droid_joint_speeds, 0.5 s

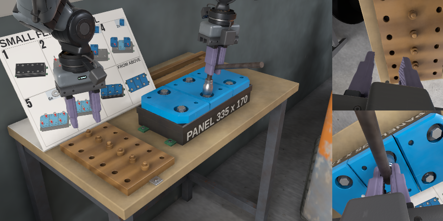R joints -26 21 -56 111 27 -70 -131, 114 -38 142, 4 13 -99, 29 95 13, 13. L joints -20 48 -25 105 -48 -50 66, 204 315 112, 0 0 -100, -34 -94 0, 40. Torso joints 727. Base. Camera -400 700 511, 60 -64 -48, -74 -68 -1

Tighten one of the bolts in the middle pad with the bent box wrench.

[0.40, -0.01, -0.46, -0.15, 0.38, -0.32, 0.07, 1.00, 0.00, 0.00, 0.00, 0.00, 0.00, 0.00, 0.00, 0.58, 0.000, 0.000, 0.000, 0.000]
